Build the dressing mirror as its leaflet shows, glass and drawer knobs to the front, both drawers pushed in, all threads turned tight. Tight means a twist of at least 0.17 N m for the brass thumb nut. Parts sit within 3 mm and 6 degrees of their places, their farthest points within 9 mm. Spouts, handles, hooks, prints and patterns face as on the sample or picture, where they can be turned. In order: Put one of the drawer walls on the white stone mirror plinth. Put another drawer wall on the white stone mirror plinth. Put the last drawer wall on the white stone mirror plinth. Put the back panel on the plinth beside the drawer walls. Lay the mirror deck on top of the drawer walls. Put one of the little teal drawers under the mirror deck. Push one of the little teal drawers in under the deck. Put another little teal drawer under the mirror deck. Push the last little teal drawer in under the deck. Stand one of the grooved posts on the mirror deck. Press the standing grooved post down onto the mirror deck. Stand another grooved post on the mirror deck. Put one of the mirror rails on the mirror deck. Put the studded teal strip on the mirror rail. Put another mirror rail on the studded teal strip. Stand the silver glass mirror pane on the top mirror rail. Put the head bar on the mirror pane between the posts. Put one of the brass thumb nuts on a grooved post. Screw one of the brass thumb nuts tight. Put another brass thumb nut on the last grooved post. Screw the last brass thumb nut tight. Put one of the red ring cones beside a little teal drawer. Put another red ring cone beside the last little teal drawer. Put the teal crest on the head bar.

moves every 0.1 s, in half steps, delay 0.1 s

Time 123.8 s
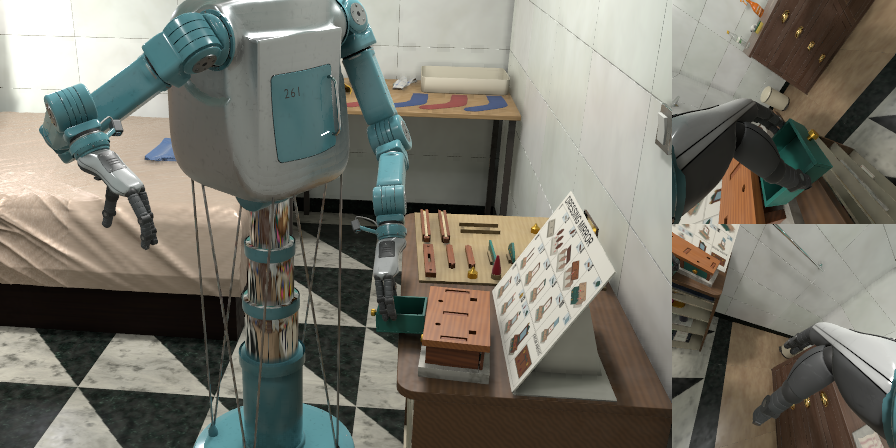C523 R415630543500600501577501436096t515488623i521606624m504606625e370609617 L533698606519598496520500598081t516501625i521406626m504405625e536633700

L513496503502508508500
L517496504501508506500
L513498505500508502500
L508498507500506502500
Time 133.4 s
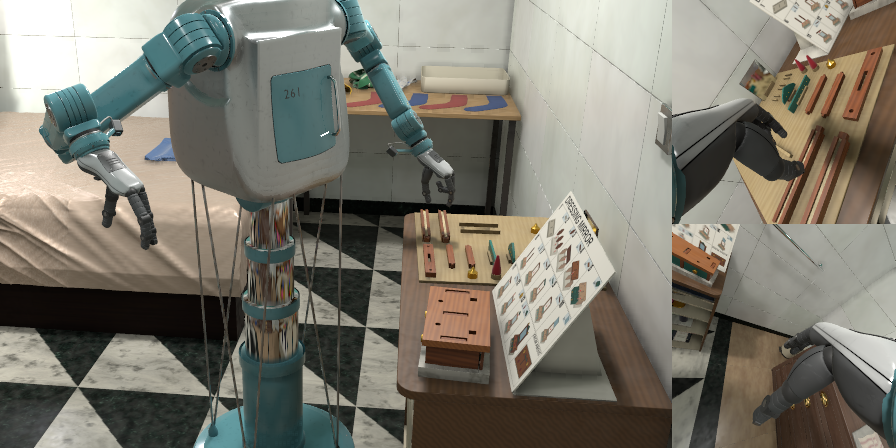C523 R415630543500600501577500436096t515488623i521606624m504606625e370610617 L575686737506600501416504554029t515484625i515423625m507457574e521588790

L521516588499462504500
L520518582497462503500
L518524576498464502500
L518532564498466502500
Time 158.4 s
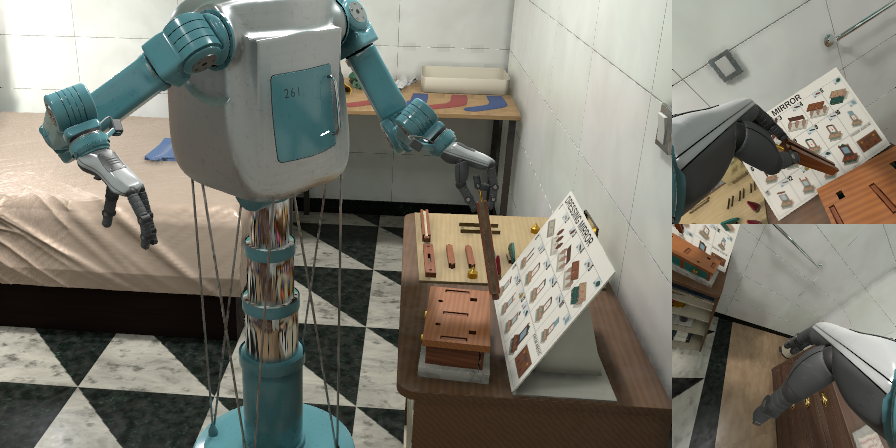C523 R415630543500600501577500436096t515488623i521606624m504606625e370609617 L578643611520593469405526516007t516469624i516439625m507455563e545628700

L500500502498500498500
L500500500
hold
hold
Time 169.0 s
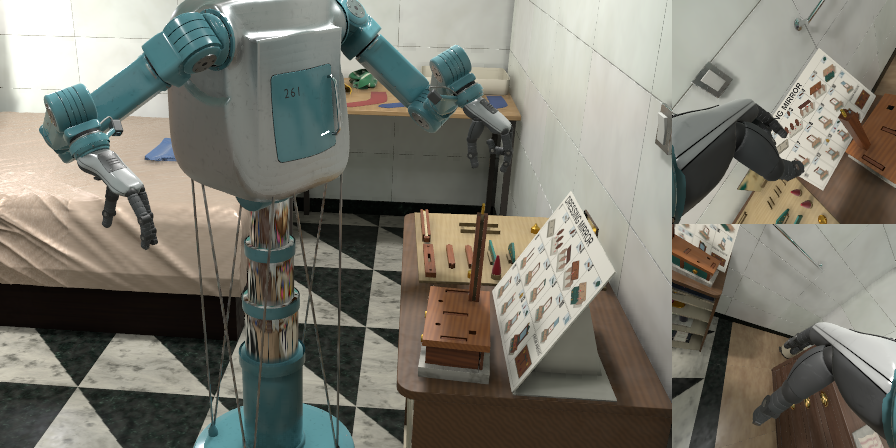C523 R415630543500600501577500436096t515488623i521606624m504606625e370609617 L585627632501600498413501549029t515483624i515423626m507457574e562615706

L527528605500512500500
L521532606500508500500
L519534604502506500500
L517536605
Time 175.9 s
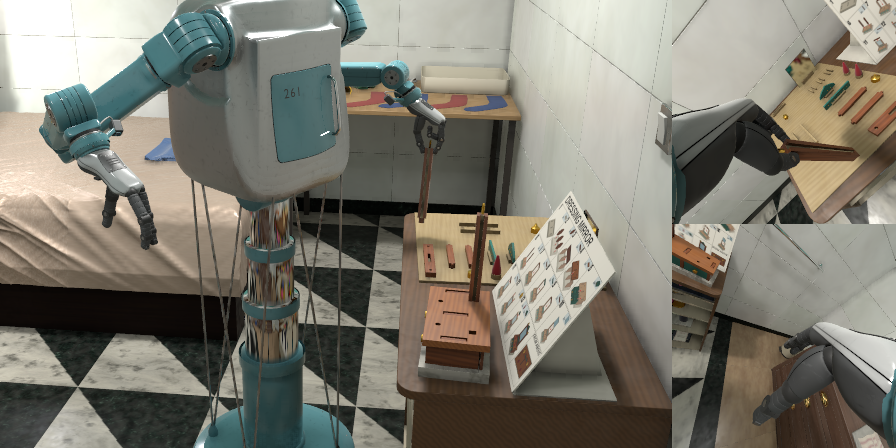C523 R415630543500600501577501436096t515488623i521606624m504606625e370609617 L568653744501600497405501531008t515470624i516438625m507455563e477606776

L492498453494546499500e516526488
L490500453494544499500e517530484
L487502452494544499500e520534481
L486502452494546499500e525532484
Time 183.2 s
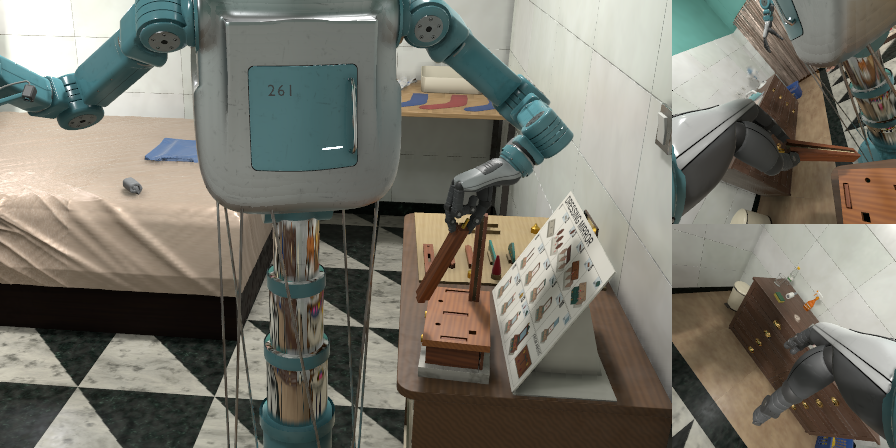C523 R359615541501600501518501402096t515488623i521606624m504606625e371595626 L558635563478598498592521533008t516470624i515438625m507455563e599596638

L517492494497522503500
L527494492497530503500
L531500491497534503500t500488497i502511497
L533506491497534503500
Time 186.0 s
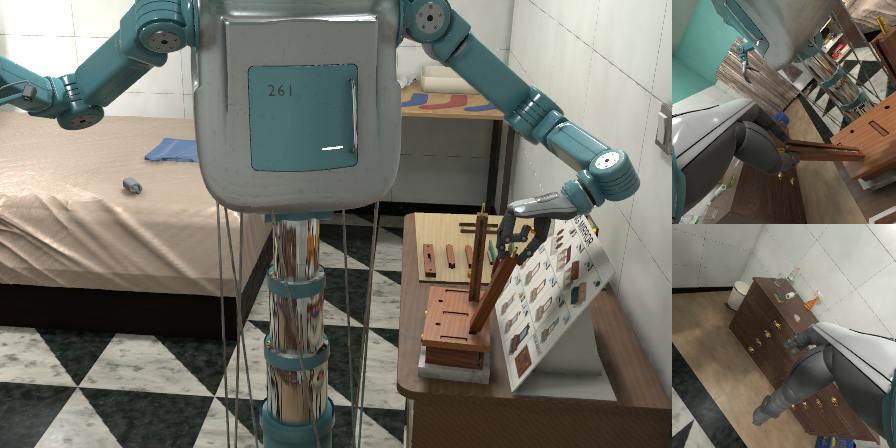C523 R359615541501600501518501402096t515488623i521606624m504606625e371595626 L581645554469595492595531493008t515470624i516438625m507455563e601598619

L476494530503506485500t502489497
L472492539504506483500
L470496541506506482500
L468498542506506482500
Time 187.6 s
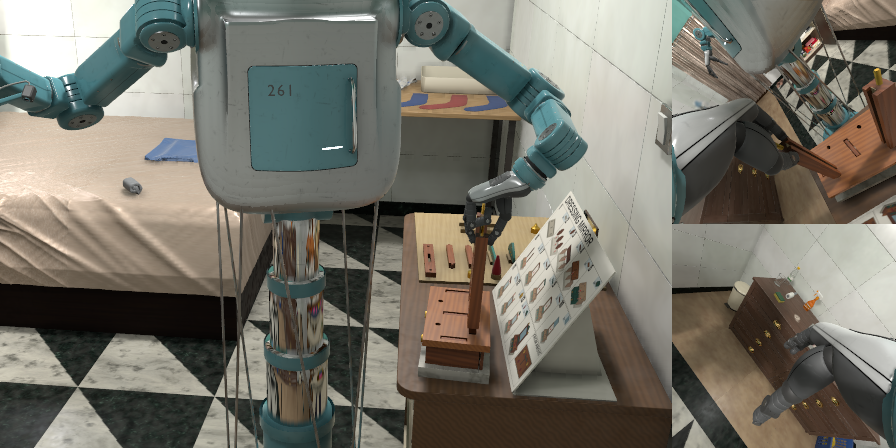C523 R359615541501600501518501402096t515488623i521606624m504606625e371595626 L570643569492600500599508487007t515469624i515438625m507455562e604592632

L501516504500504500500
L501518504m500500501
L501520504t504464483i508537480
L501518504502500500500
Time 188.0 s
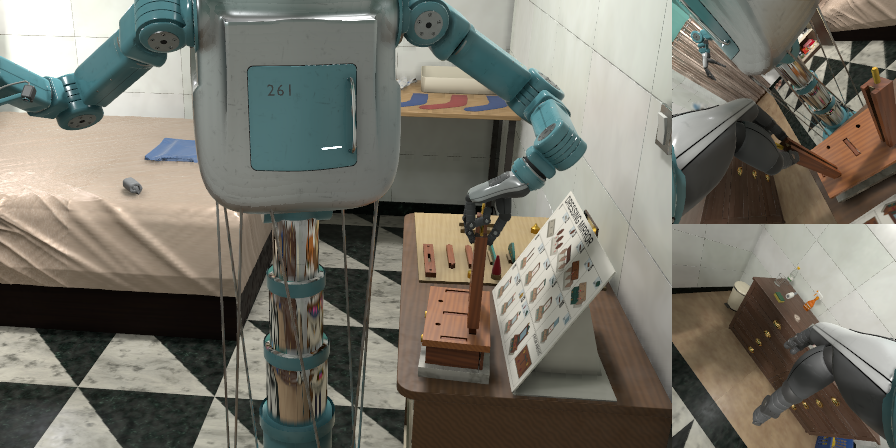C523 R358615541501600501518500402096t515488623i521606624m504606625e371595626 L570644569492600499599507485007t516468624i515439625m507455562e604592632

hold
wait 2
L502512502
L500502502
L500494502500500500500
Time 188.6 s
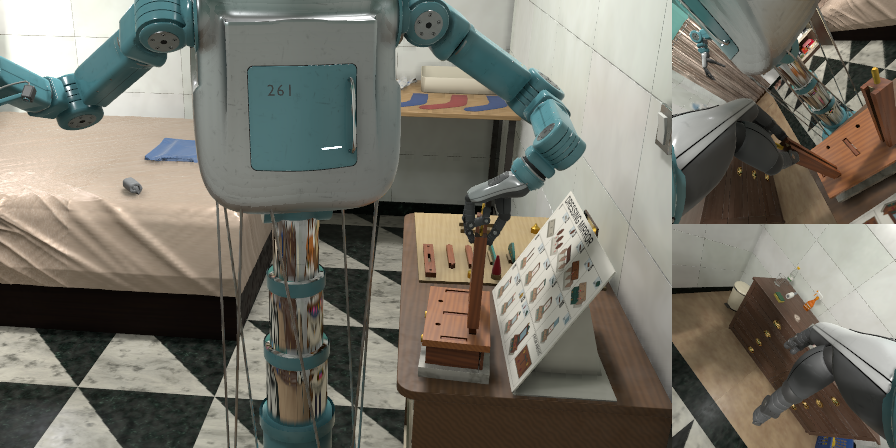C523 R358615541501600501518500402096t515488623i521606624m504606625e371595626 L570643569493600499599507485007t516468624i515439625m507455562e605591632

L500486498
L498484490505500505500
L498490482515502511500
L498500474522504516500
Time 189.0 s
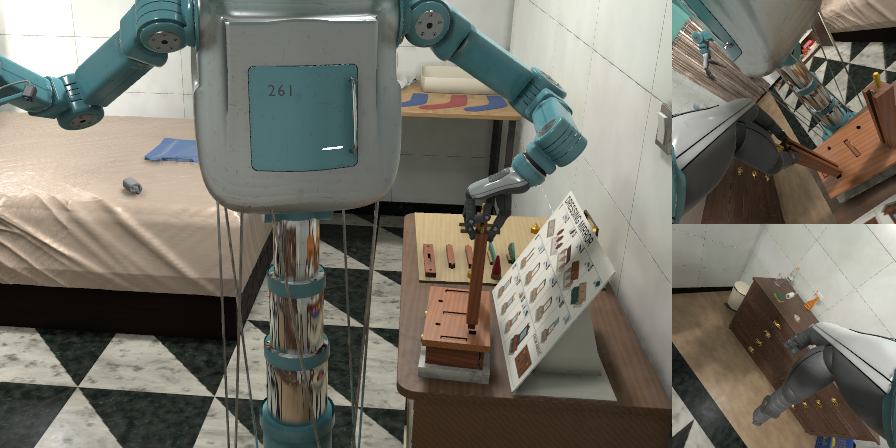C523 R359615541501600501518500402096t515488623i521606624m504606625e371595626 L569641569491600502598510485007t516469624i515439625m507455563e605592628

L499504467525504519500
L499506467525504519500
L498504472524504515500e486516435
L498504480517502511500e494502452
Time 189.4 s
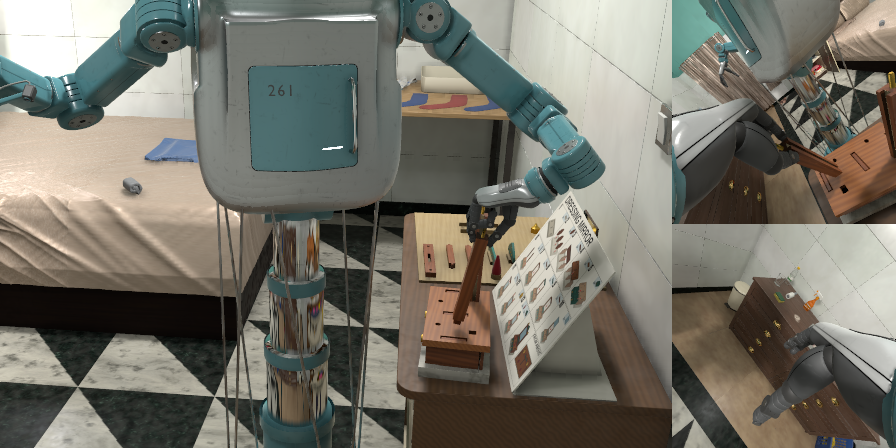C523 R359615541500600501518501402096t515488623i521606624m504606625e371595626 L569642563479596518596524485007t516469624i515439625m507455563e602597617

L499502486510502506500e500496469
hold
L500500500502500502500
hold
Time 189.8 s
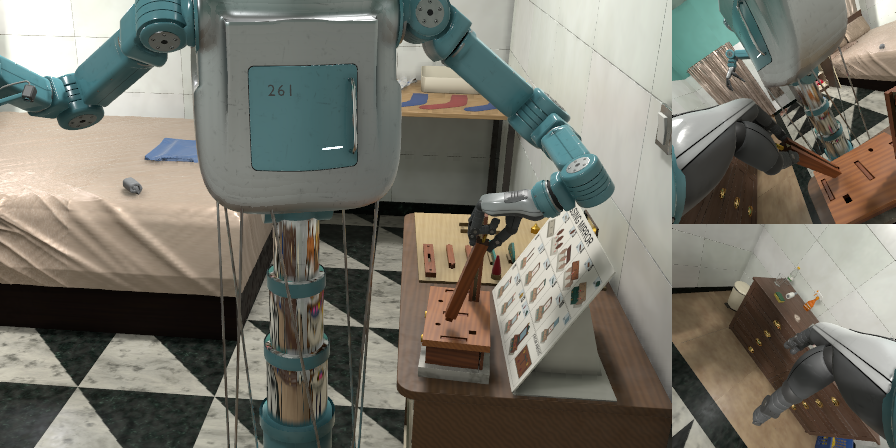C523 R359615541501600501518501402096t515488623i521606624m504606625e371595626 L568642561474593526594531486007t516469624i515439625m507455563e601597610

L500500500
hold
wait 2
L514504497e507490496
L527508492e512482489
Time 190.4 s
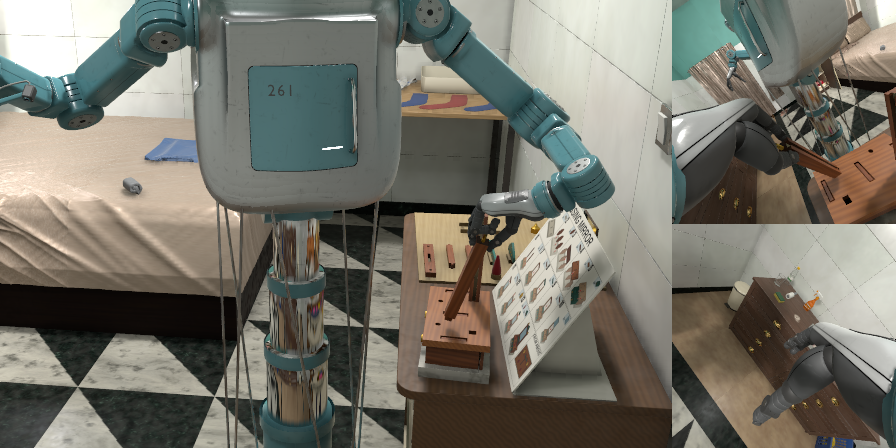C523 R359615541501600501518501402096t515488623i521606624m504606625e371595626 L568642561473593527594531486007t516469624i515439625m507455563e602596609

L538510488498498500500e509484486
L542512487e507486484
L534510488e506488482
L524506487e502490481
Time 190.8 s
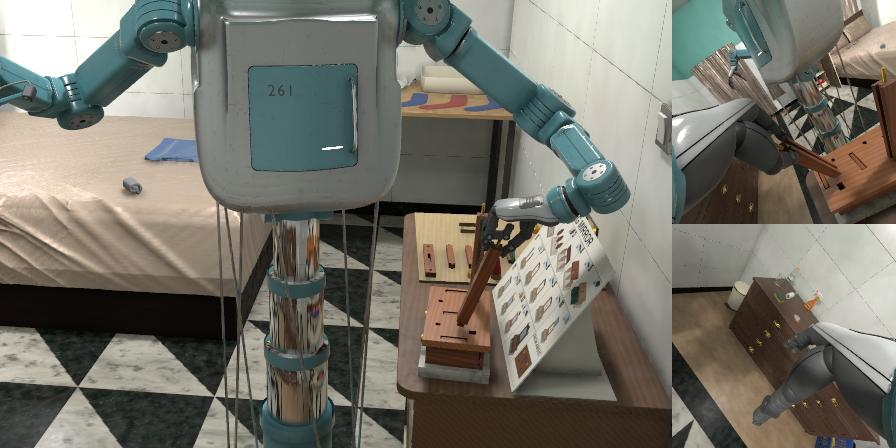C523 R359615541501600501518501402096t515488623i521606624m504606625e371595626 L576645558473593526594531487007t516469624i515439625m507455563e604593606

L515504484
L511504483500500498500
L507504484
L507502486
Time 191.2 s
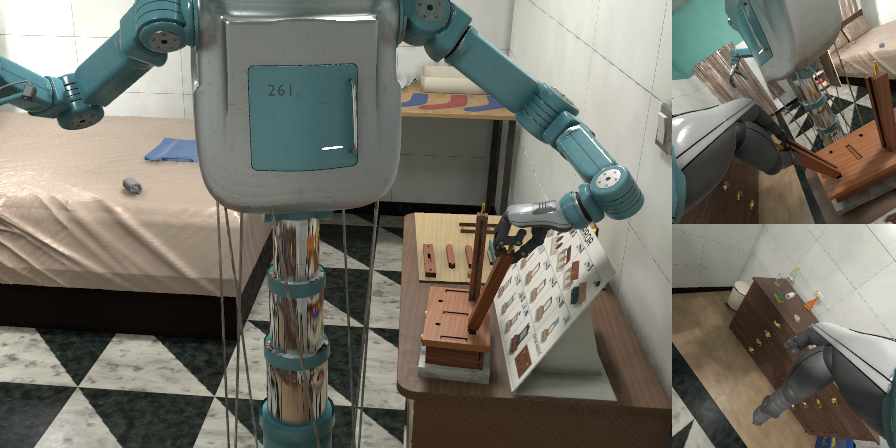C523 R359615541501600501518501402096t515488623i521606624m504606625e371595626 L579645556473593526594531487007t516469624i515439625m507455563e603593603

L503504493
L498504502495500497500
L488500521490500492500
L477494536485500487500
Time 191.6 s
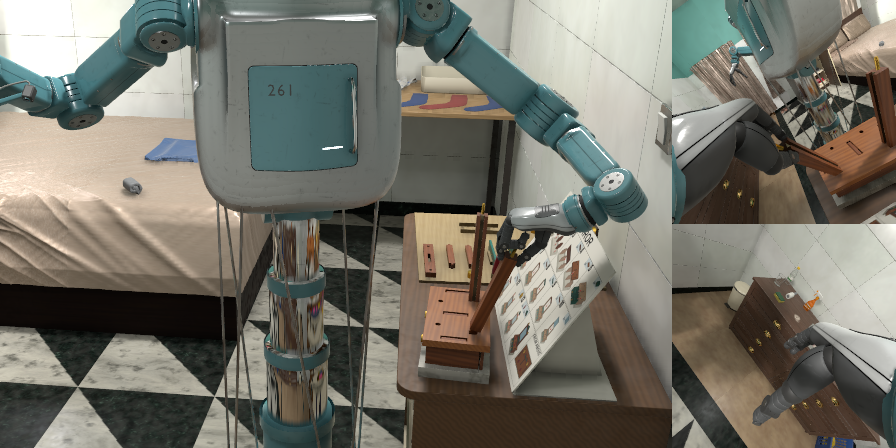C523 R359615541501600501518501402096t515488623i521606624m504606625e371595626 L580646554475594524595529486007t516469624i515439625m507455563e604593604

L471490545483500485500
L471492545480500484500
L471496545480500484500
L470500543481500486500
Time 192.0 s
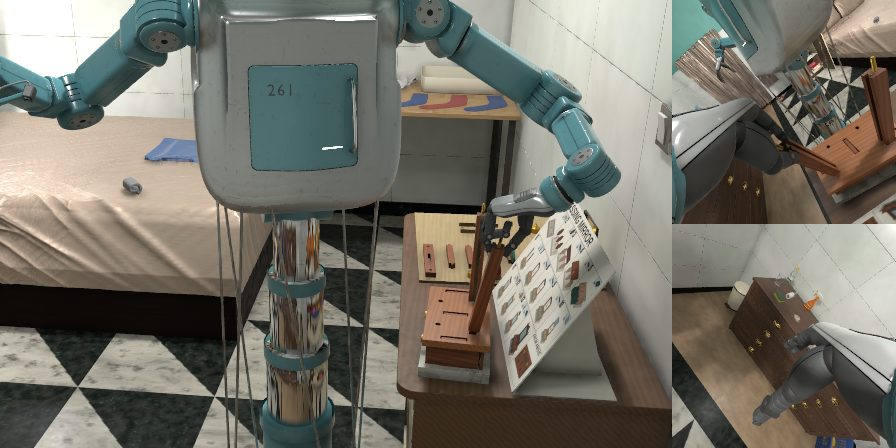C523 R359615541501600501518500402096t515488623i521606624m504606625e371595626 L575645562485598513597517483007t515469624i515439625m507455563e608588616

L477502536485500489500
L483502526490500492500
L493504514493500497500e504488518
L499504504
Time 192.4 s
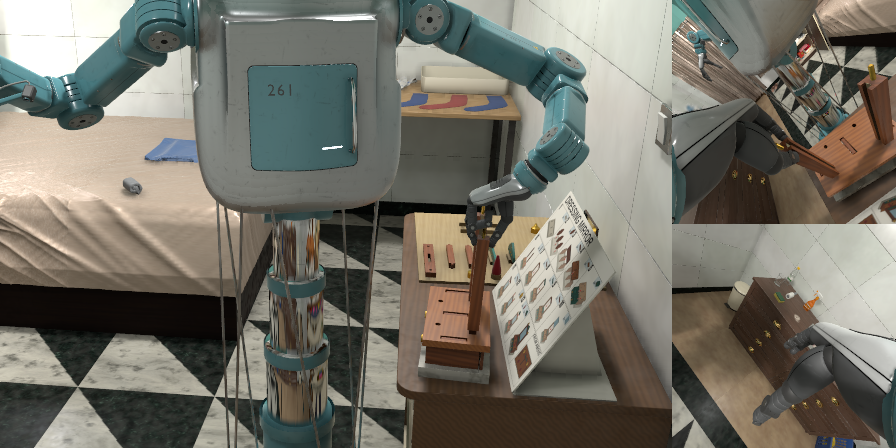C523 R359615541501600501518500402096t515488623i521606624m504606625e371595626 L570644569494600501598506482007t515469624i515439625m507455563e612579626

L500504500500500500500
hold
hold
L502504500
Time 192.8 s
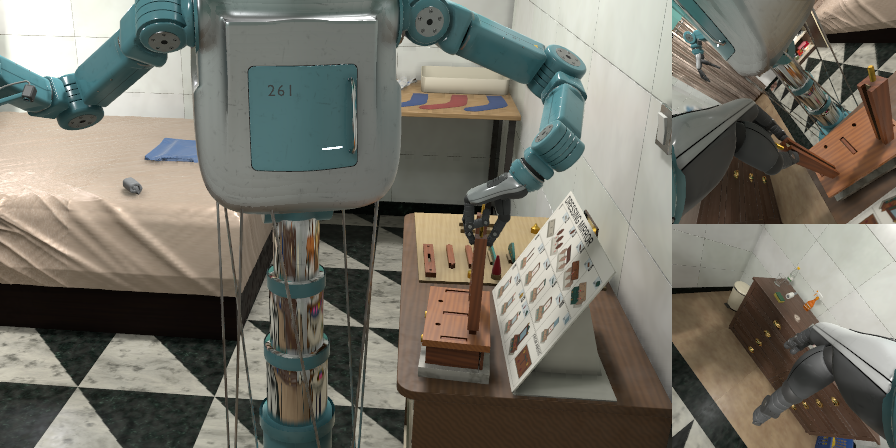C523 R359615541501600501518501402096t515488623i521606624m504606625e371595626 L570644569494600500598506481007t516469624i515439625m507455563e612579627

L502506500
L502510500
L502512502
L502516502
L502516502500502498500
L502516502
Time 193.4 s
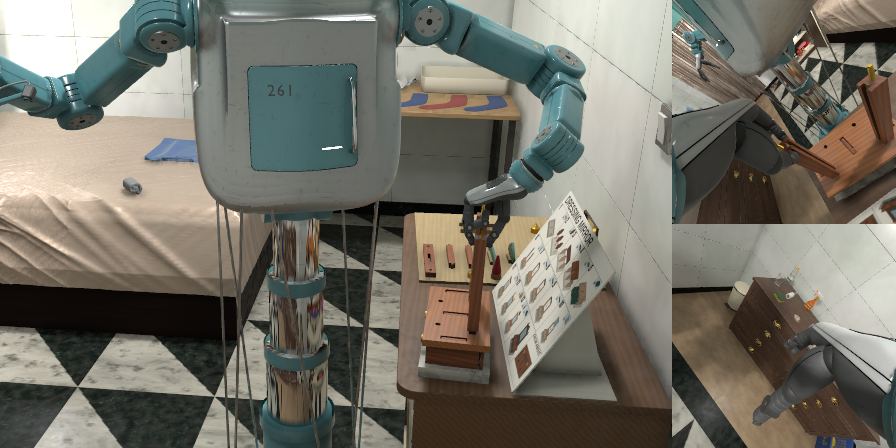C523 R358615541501600501518500402096t515488623i521606624m504606625e371595626 L569645570494600500598505481007t516469624i515439625m507455563e612579627

hold
hold
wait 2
L504518499
L504522499500498500500
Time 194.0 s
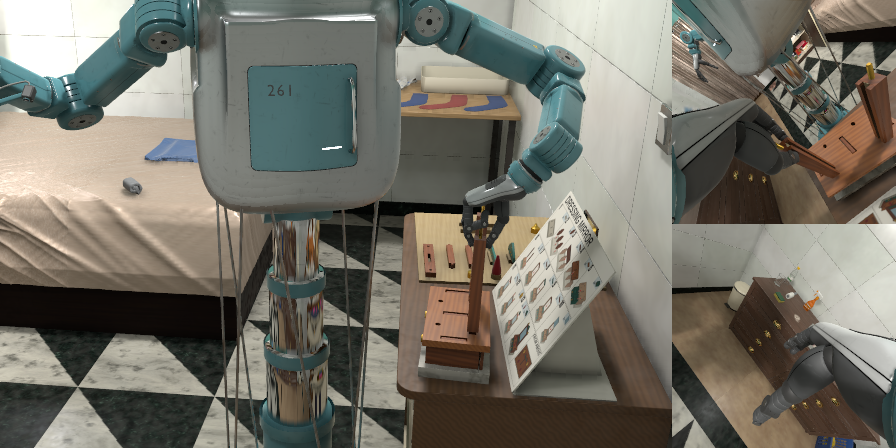C523 R358615541501600501518500402096t515488623i521606624m504606625e371595626 L569645570495600499598505481007t516469624i515439625m507455562e612579627

L504526499
L504526499
L502522500
hold
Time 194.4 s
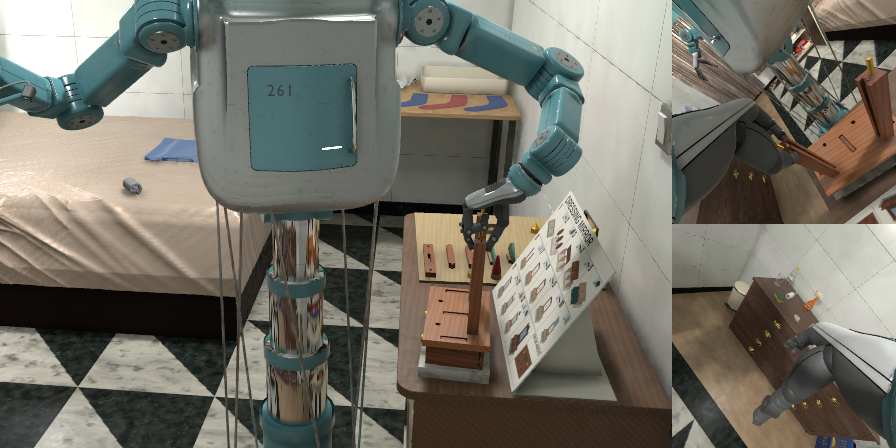C523 R358615541501600501518500402096t515488623i521606624m504606625e371595626 L569647569495600499598505481007t516469624i515439625m507455562e611580627

L502518502
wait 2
L500508502t502481493i504520492
L500498500500500500500t500499500i500501500
L500496500t500501500i499499500
L500494500t500501500i499499500m500500499
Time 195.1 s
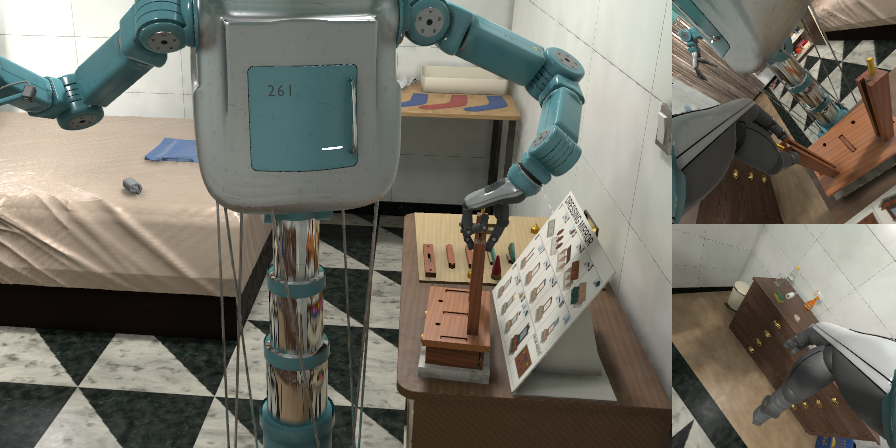C523 R359615541501600501518501402096t515488623i521606624m504606625e371595626 L569647569495600499598504481008t516470624i516438625m507455563e612580627

L500484500t500501499i500499499
L500470498t500502500i500498500
L502454498t500508500i500491500m500501504
L500446500t500507500m500501506
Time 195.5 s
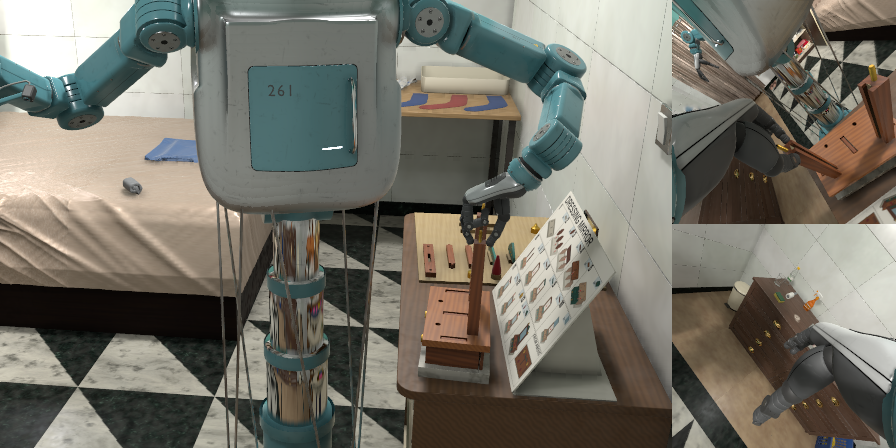C523 R359615541501600501518501402096t515488623i521606624m504606625e371595626 L569643569495600499598504481012t516472624i515436625m507455562e613578627

L500454502t500504500i500495500m499499507
L500470502m499500506
L500486500m500500505
L500496498m500501504
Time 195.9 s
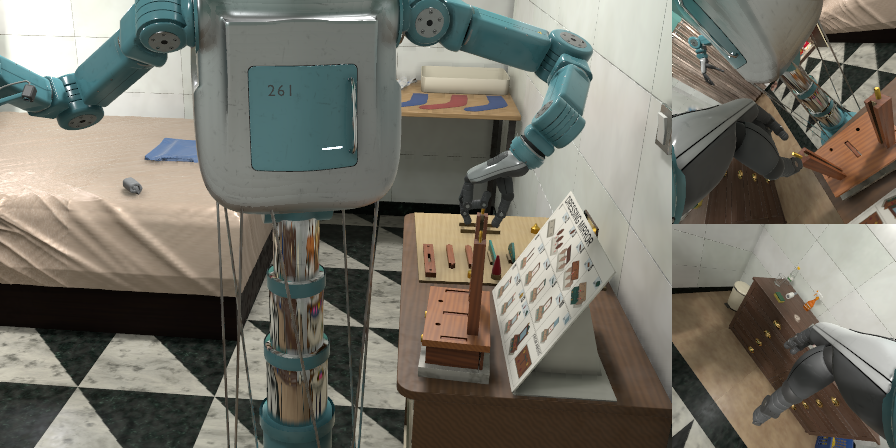C523 R359615541501600501518501402096t515488623i521606624m504606625e371595626 L569633569495600499598504481021t516478624i515428625m506456571e615570627

hold
hold
Lm500500501
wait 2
Lt500501500i500498500m500500501
Lt499508502i501490502m499499510
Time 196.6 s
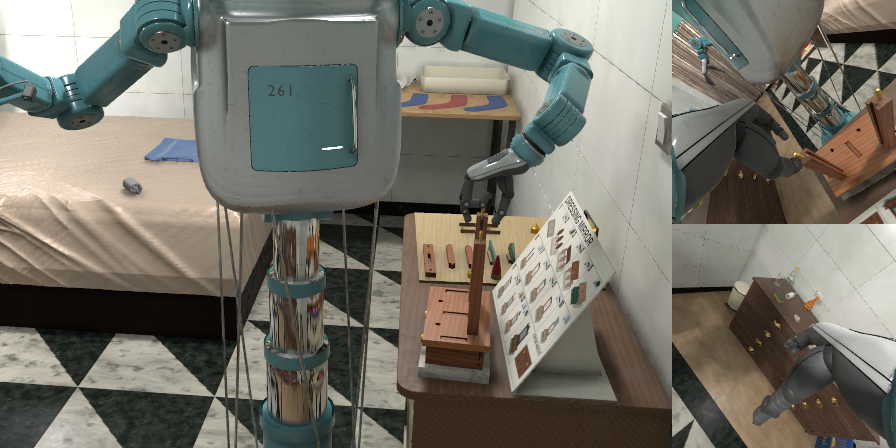C523 R359615541501600501518501402096t515488623i521606624m504606625e371595626 L569633569495600499598504481021t516478624i515428625m506456574e615571627

Lt499520502i502479502m498488533
Lt500527500i506473499m498459547
Lt500525497i506479497m500446538
Li506487497m502452516
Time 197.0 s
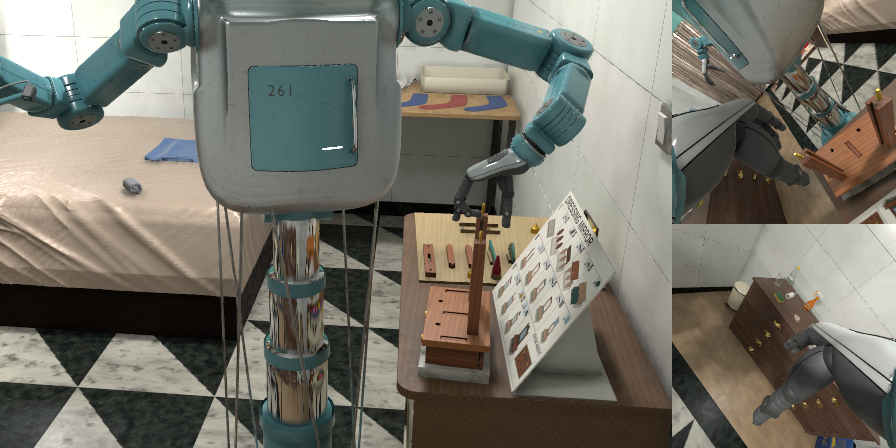C523 R359615541501600501518501402096t515488623i521606624m504606625e371595626 L569633569495600499598504481069t515502626i519403627m504432618e615571627

Lt500507498m502473502
Lm501488499
hold
hold
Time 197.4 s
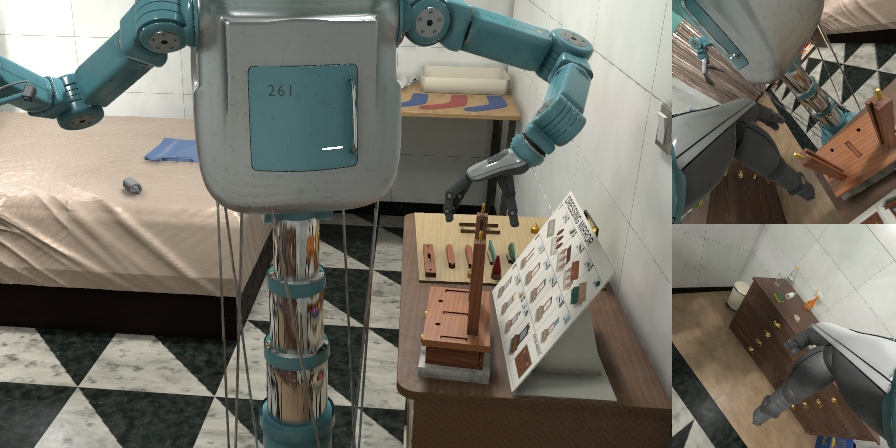C523 R359615541501600501518501402096t515488623i521606624m504606625e371595626 L569633569495600499598504481096t515512623i524394624m506394625e615571627

B498501504
B491504514
B482509527
B473513541
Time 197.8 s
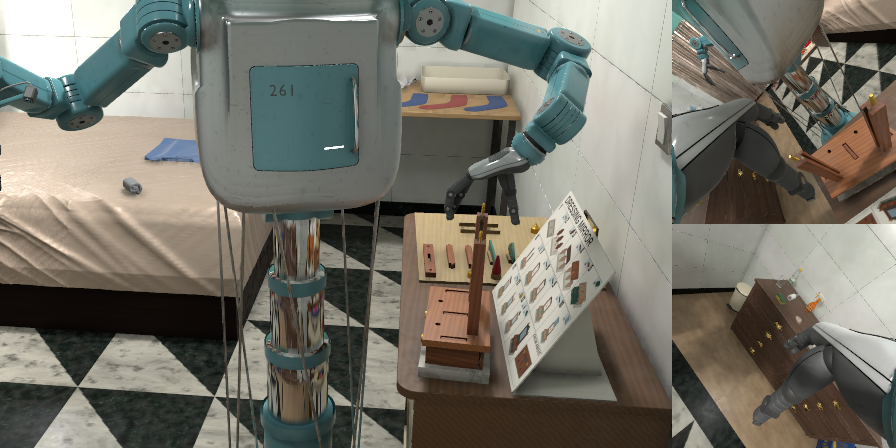C523 R361615540501600501521501402096t515488623i521606624m504606625e371595625 L571633574495600499599504484096t515512623i524394624m506394625e615571631

B466516554
B460519563
B456521569
B454521572
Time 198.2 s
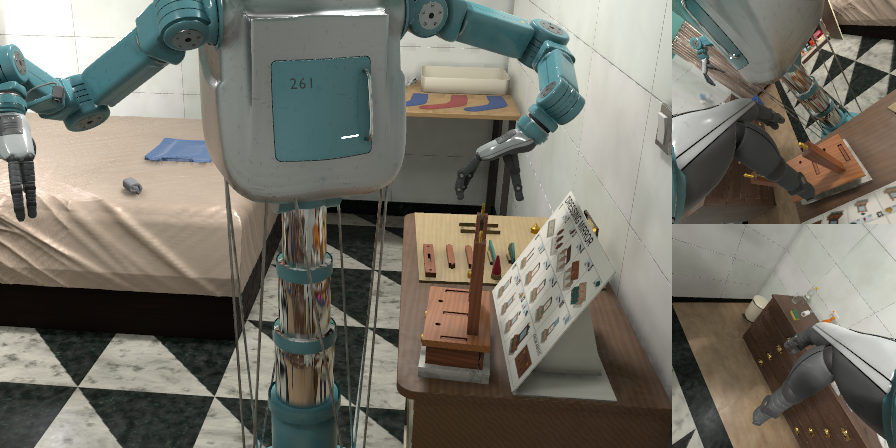C523 R379615538500600501537501407096t515488623i521606624m504606625e374595623 L580633606495600498600505501096t515512623i524394624m506394625e614571666

B454520572
B456519569
B460518562
B466516553
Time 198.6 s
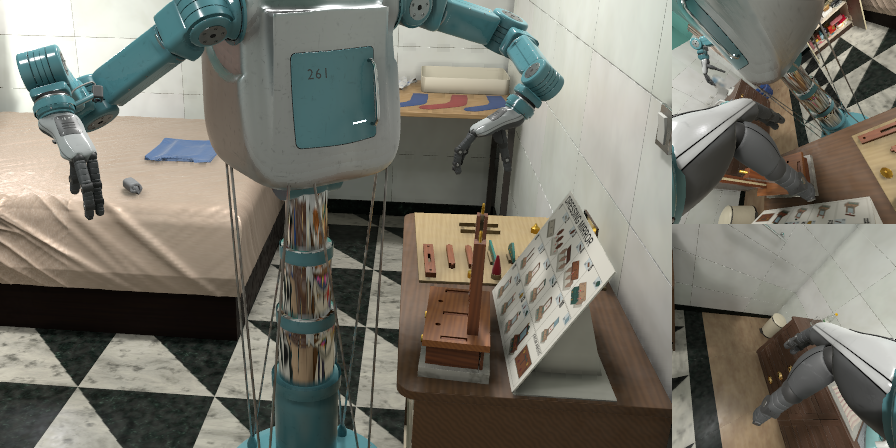C523 R402614539500600501556501417096t515488623i521606624m504606625e379595621 L583633649496600497597505522096t515512623i524394624m506394625e604570715

B474513542
B483508528
B492504513
hold
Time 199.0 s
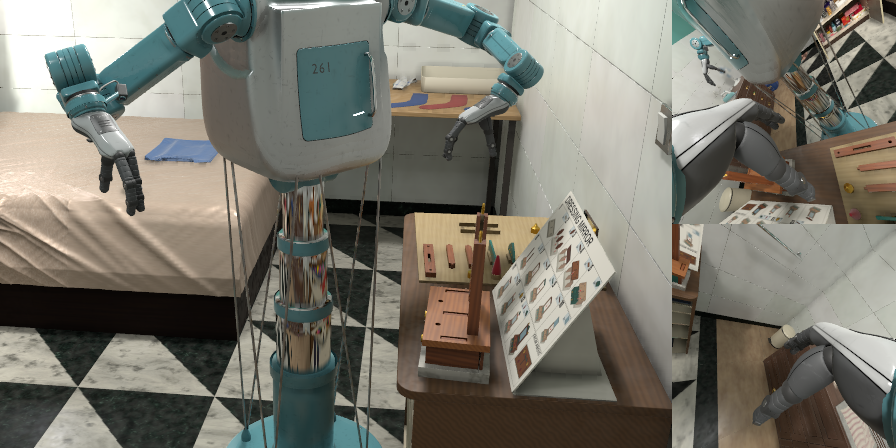C523 R413614542500600501565500424096t515488623i521606624m504606625e382595621 L581633672496600496594505533096t515512623i524394624m506394625e592570743

hold
hold
hold
hold
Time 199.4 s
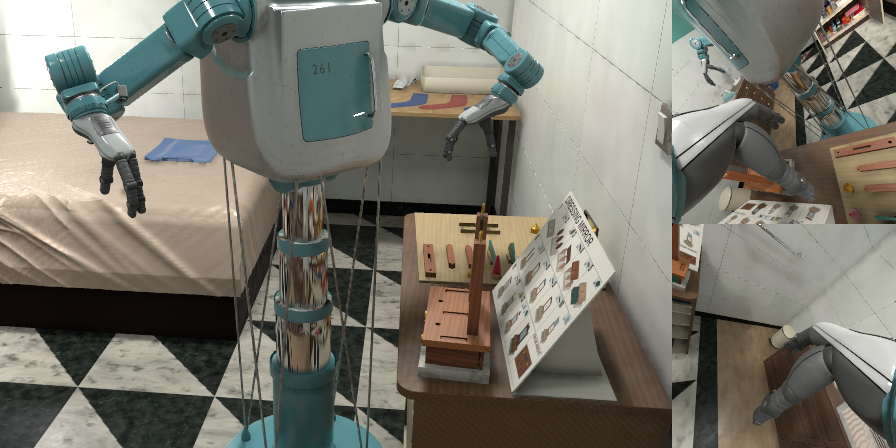C523 R414615541500600501565501424096t515488623i521606624m504606625e382595621 L582633671497600497594504533096t515512623i524394624m506394625e592571744

hold
hold
hold
L500498500
hold
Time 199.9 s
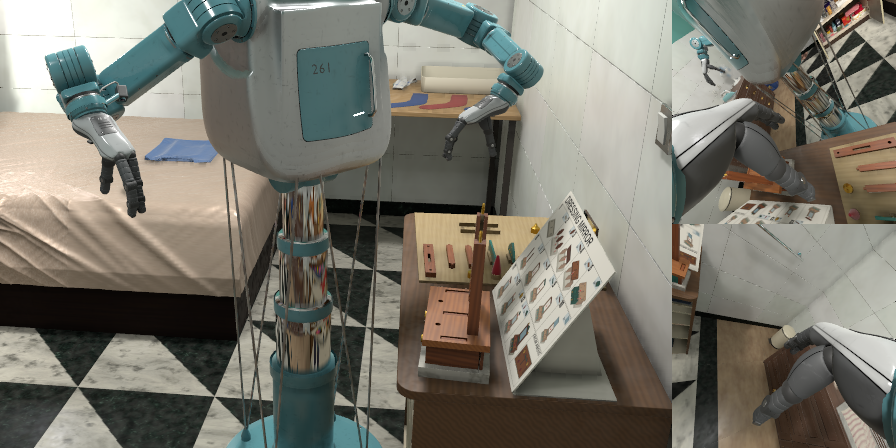C523 R413615541500600501565501424096t515488623i521606624m504606625e382595621 L581633671497600497594504533096t515512623i524394624m506394625e592571744

hold
hold
L502516498500502500500t500490501i500505501m500506500
L503536497500506500500t500485501i500511501m500511500
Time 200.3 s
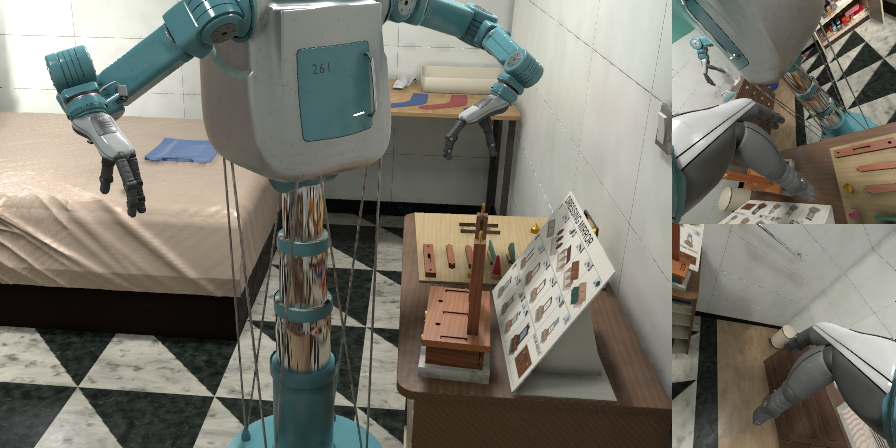C523 R413615541500600501565501424096t515488623i521606624m504606625e382595621 L582634671497600497594504533096t515510624i524396625m506395625e592572744

L499564496502512498500t500485501i500512501m500512500
L492586500502516498500t500488500i500512500m500512500
L487598515502518498500t500487500i500511500m500512500
L487598536502518498500t500487500i500511500m500512500
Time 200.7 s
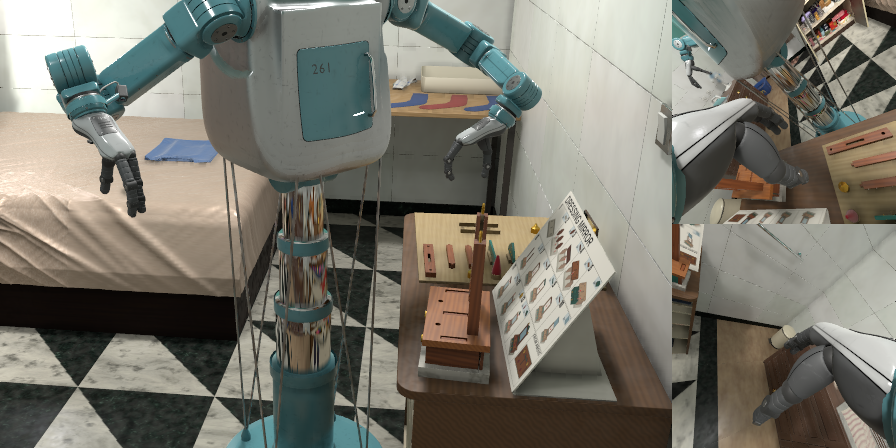C523 R414615541500600501565501424096t515488623i521606624m504606625e382595621 L581648671497600498597504524069t515493624i524410626m506409625e589582741

L490596549502518498500t500488500i500511500m500512500
L493594555500518498500t500490500i500511500m500512500
L498592556500518498500t500492500i500512500m500512500
L500592555501518496500t500498499i500502499m500502499
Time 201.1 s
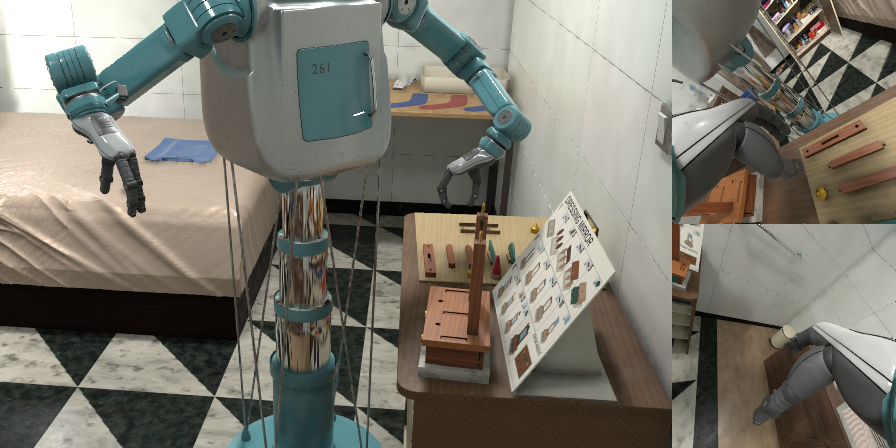C523 R413615541500600501565501424096t515488623i521606624m504606625e382595621 L579669682498600498599503511040t515479625i524424626m506425625e585589740

L501594553501518496500t501484496i499508498m500508498
L502594549502518498500t500498500i500503500m500503500
L502588538502518498500t501492498i500506499m500505499
L500578527502514498500t500506502i501499501m500499501
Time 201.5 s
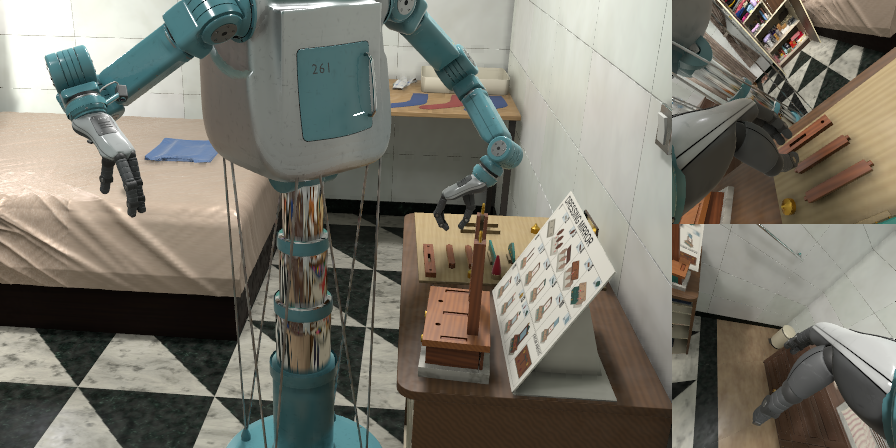C523 R413615541500600501565501424096t515488623i521606624m504606625e382595621 L579689692499600499600501498024t515471623i523431625m506431624e580596738

L499556515502508498500t500497500i500501500m500502500
L501534504t501488497i499506499m500506498
L502516500t500504501i500500501m500499501
Li500498501
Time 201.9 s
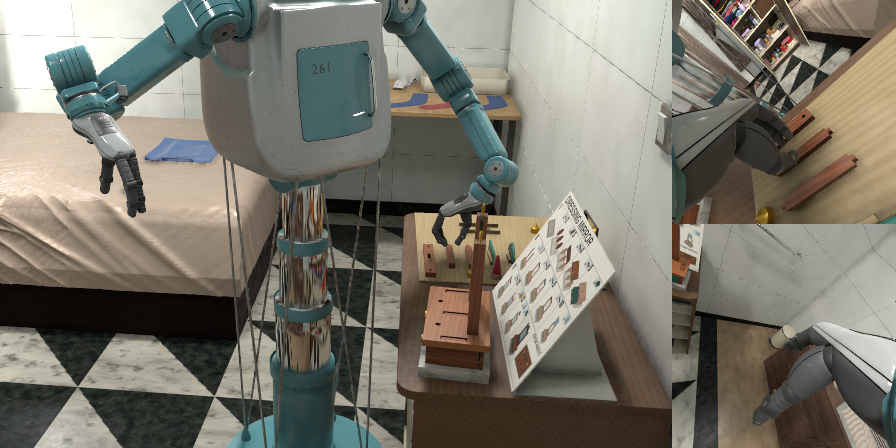C523 R413615541500600501565501424096t515488623i521606624m504606625e382595621 L579700695500600500600500492015t516465622i523435625m506435624e577603732

hold
hold
L500500500
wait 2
L498516498
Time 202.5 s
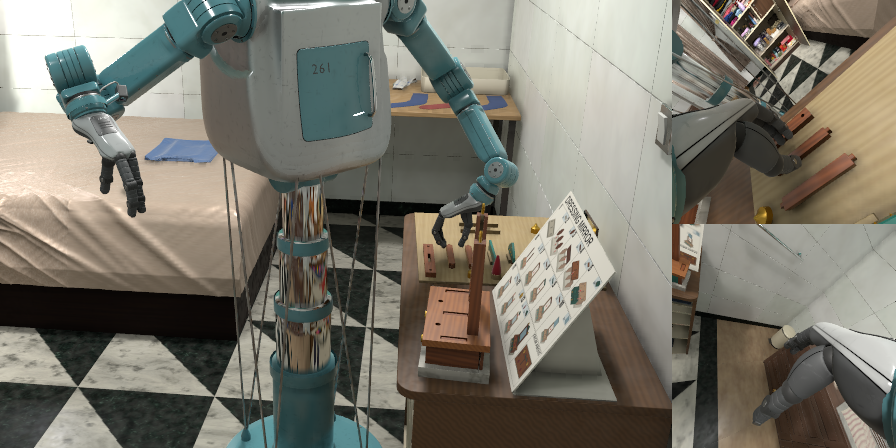C523 R413615541500600501565501424096t515488623i521606624m504606625e382595621 L579700695500600500600500492029t515475625i523432626m506431626e577603732

L498530498
L500534498
L500528500500500498500
L500518500
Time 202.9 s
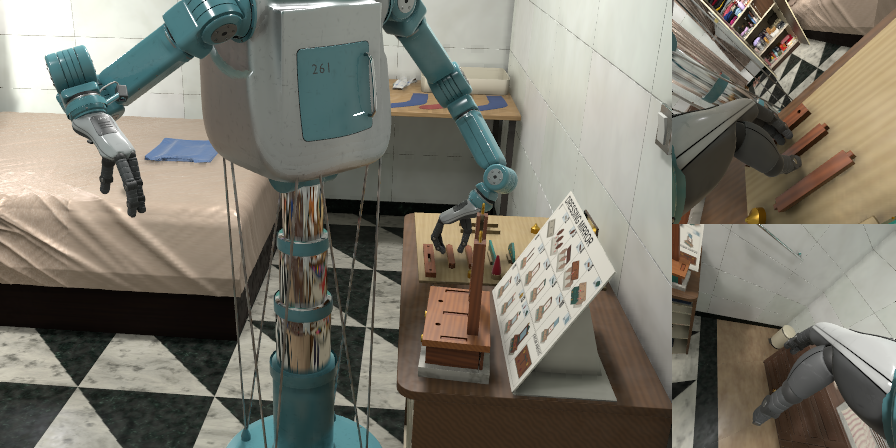C523 R413615541500600501565501424096t515488623i521606624m504606625e382595621 L579705695500600500600500493029t515475625i523432626m506431626e576606729

L500506500
hold
hold
Lt500493500i500506500m500506500
L500500502
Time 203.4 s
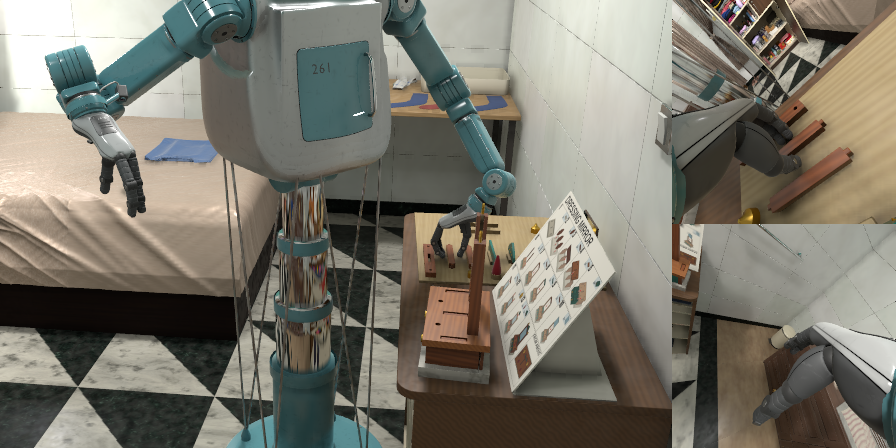C523 R413615541500600501565501424096t515488623i521606624m504606625e382595621 L579707695501600500600499492029t515475625i523432626m506431626e575607728

L500502502t500493500i500506500m500506500
Lt500494500i500506500m500506500
L500502500t500495500i500506500m500506500
L500502500t500499499i500502499m500501499
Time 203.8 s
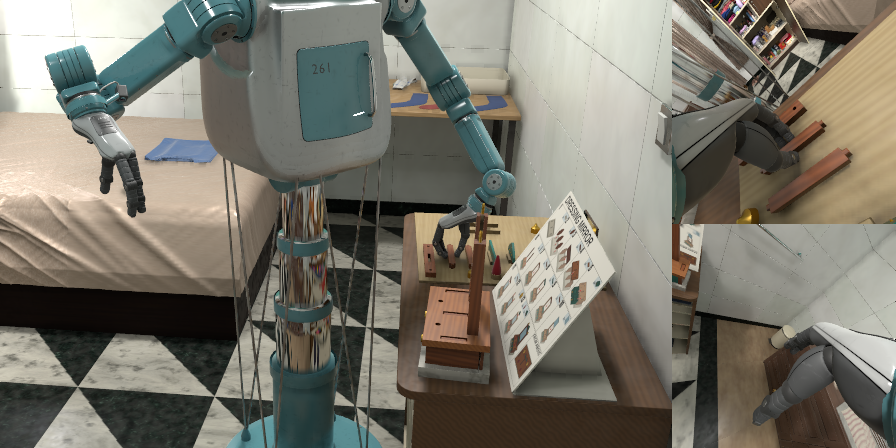C523 R413615541500600501565501424096t515488623i521606624m504606625e382595621 L579707695501600500600499493014t515467625i524439626m506439626e575607728

Lt500494498i500503498m500502498
L502500500t501489497i499504498m500504498
Lt501487496i499506498m500505498
hold
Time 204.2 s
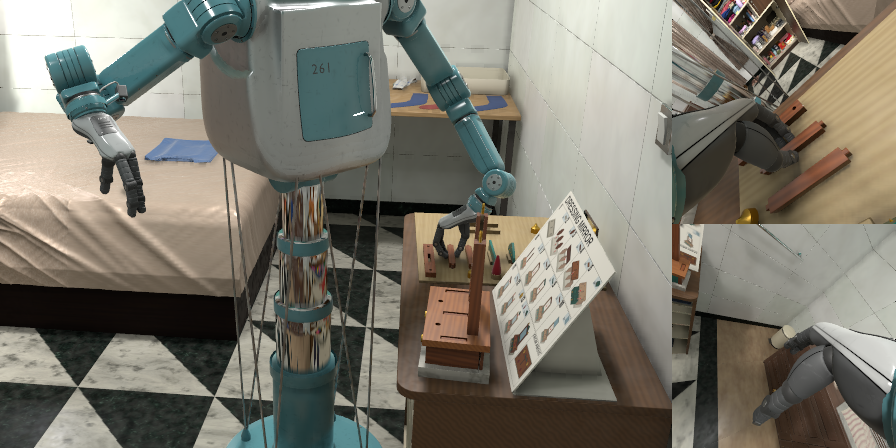C523 R413615541500600501565501424096t515488623i521606624m504606625e382595621 L579707695501600500600499493012t515467625i524440625m506439625e575608728

Li499507498m500506497
hold
L500498500m500506498
L500486500
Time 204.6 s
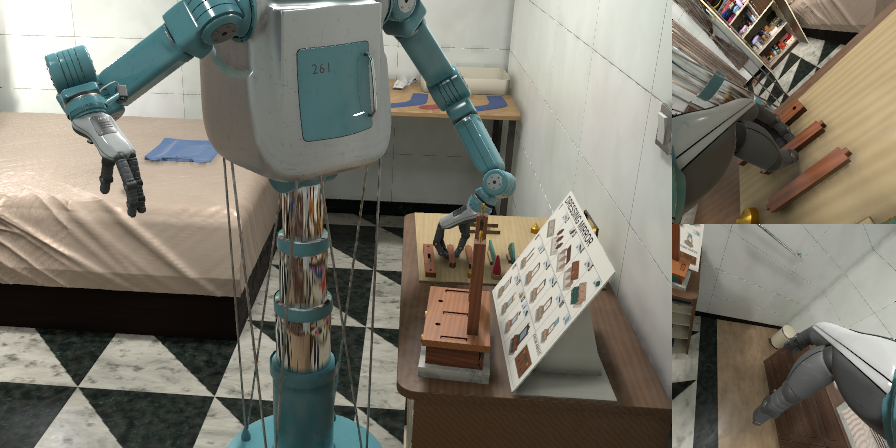C523 R413615541500600501565501424096t515488623i521606624m504606625e382595621 L579707695501600500600499493011t516466624i524440625m507440625e575608728

L500468498
L501446494500486502500
L499428488500468502500
L502416473500456500500
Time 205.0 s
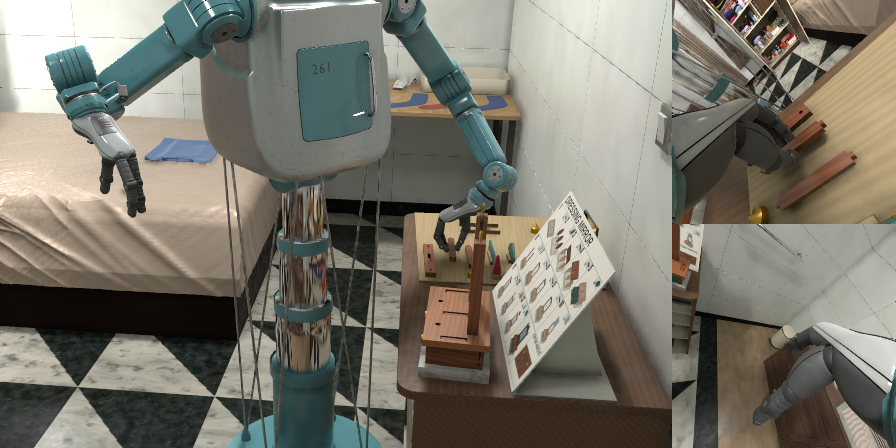C523 R413615541500600501565501424096t515488623i521606624m504606625e382595621 L579699694500600500600500500011t516466624i524440625m507440625e577601735

L501412459500452500500
L500414445500450500500
L501420438500450500500
L502426432498450502500
